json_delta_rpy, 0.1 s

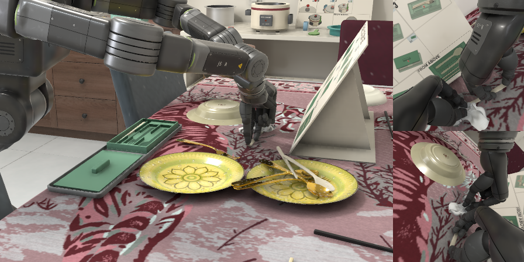R 572 -75 768, -3 -9 -100, 36 93 -9, 23, tips 15 28 125, 24 66 126, 6 66 125, -10 40 66, -21 39 60. L 599 12 780, -4 -10 -99, -94 35 0, 0, tips 17 -39 125, 24 -50 126, 6 -46 125, -10 -43 56, -22 -42 51. Base. Camera 479 -1302 1197, -3 95 -32, 100 3 -1

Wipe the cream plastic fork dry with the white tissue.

{"right": {"grip": 0.26}, "left": {"position": {"x": 1.0, "y": 2.8, "z": -2.7}}}
